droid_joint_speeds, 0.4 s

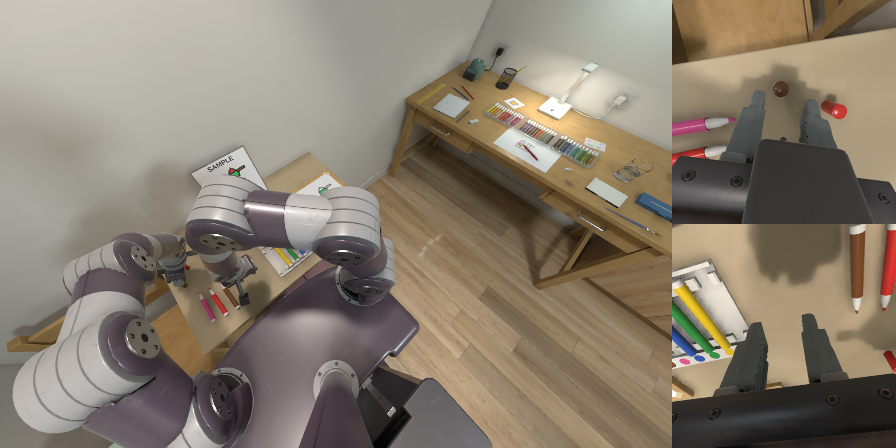R joints -45 18 54 88 -43 15 91, 348 41 127, 22 -3 -97, 8 100 -1, 34. L joints -6 39 57 52 134 -34 -64, 518 230 77, 15 39 -91, 94 -33 1, 36. Torso joints 779. Base. Camera -8 -42 857, 36 -32 -88, -66 -75 0

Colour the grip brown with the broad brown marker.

[-0.41, 0.54, 0.11, -0.75, -0.14, 0.13, 0.29, 0.64, 0.00, 0.00, 0.01, -0.01, -0.02, 0.00, 0.03, 0.62, 0.000, 0.000, 0.000, 0.000]
